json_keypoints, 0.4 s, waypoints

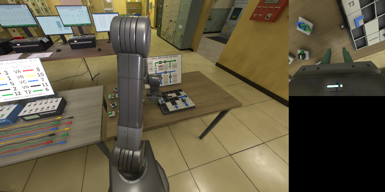R 397 -241 887, -1 -1 -100, -36 -93 1, 37. Base. Head -16 43. Camera -90 -24 1469, 70 -20 -69, -28 -96 0
{"arm": {"points": [398.1, -239.6, 1006.6, 407.6, -214.7, 886.3, 386.9, -267.6, 887.1]}, "base": [0.0, 0.0, 0.000], "head": [-0.283, 0.757]}

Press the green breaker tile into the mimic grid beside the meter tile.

{"arm": {"points": [422.9, -75.6, 990.6, 440.6, -54.0, 870.5, 405.3, -98.5, 870.7]}, "base": [0.2, 0.0, 0.000]}
